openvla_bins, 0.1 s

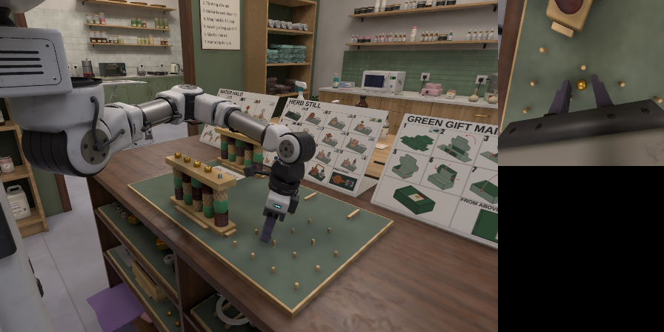R 43 159 697, -26 88 39, 19 -35 92, 36. Base. Camera 431, 1 -93 -36

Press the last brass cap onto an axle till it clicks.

128 128 128 128 128 128 18 128 128 128
